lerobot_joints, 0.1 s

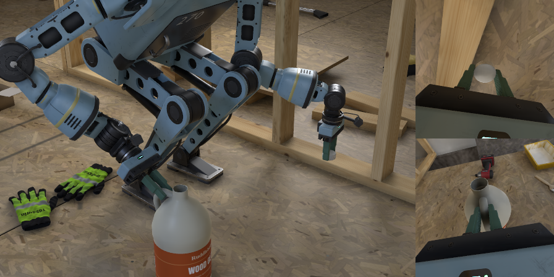R joints -4 54 -25 117 -78 -37 115, 317 -331 256, 83 9 -55, 11 -99 0, 18. L joints 39 -6 30 85 -2 -76 159, 378 378 94, -2 0 -100, 17 -99 0, 44. Torso joints 7. Camera 1279 -1221 1081, -60 66 -46, 74 67 -2
{"right_j1.pos": -4.4, "right_j2.pos": 53.9, "right_j3.pos": -25.1, "right_j4.pos": 117.1, "right_j5.pos": -78.3, "right_j6.pos": -36.5, "right_j7.pos": 115.4, "right_grip.pos": 16, "left_j1.pos": 39.3, "left_j2.pos": -6.2, "left_j3.pos": 30.4, "left_j4.pos": 85.3, "left_j5.pos": -1.8, "left_j6.pos": -75.7, "left_j7.pos": 159.2, "left_grip.pos": 40, "t1.pos": 7.0}

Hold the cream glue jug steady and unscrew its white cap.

{"right_j1.pos": -4.3, "right_j2.pos": 54.0, "right_j3.pos": -25.1, "right_j4.pos": 117.2, "right_j5.pos": -77.5, "right_j6.pos": -36.5, "right_j7.pos": 114.7, "right_grip.pos": 0, "left_j1.pos": 43.8, "left_j2.pos": -6.9, "left_j3.pos": 41.2, "left_j4.pos": 80.4, "left_j5.pos": -3.7, "left_j6.pos": -73.4, "left_j7.pos": 162.2, "left_grip.pos": 31, "t1.pos": 7.1}
